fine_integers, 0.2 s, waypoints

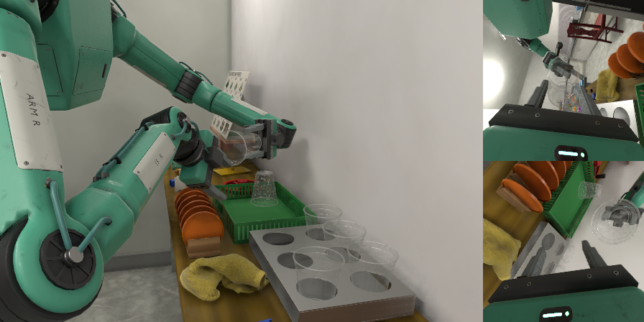R 396 6 212, 53 58 -62, 20 63 75, 71. L 476 178 258, -60 -80 2, 1 -4 -100, 59. Base. Camera 347 -817 452, 11 97 -23, 99 -11 0
39563,630,21152,5671,24368,10522,7146,47640,17794,25840,-6428,-18263,18933,5896,0,0,0

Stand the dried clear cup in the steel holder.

39353,1946,22826,5407,23150,12419,8246,47556,17594,25882,-5793,-17809,19453,5645,13,10,1
